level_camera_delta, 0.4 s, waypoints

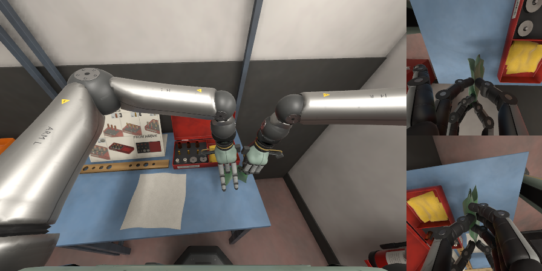R 178 507 306, -17 99 -1, 2 0 -100, 0, tips 0 -8 146, 23 -1 145, 0 9 149, -23 -3 145. L 98 497 307, 17 99 0, -2 0 100, 0, tips 0 10 144, 23 -91 139, 0 -8 146, -23 -88 140. Base. Head 0 45. Camera 668, 0 71 70, 100 0 0

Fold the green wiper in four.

R505500502501493500500t500511494i500500500m500489496r500499499 L505500497500493500499t500497499i500497498m500504499r500500500 B500500500
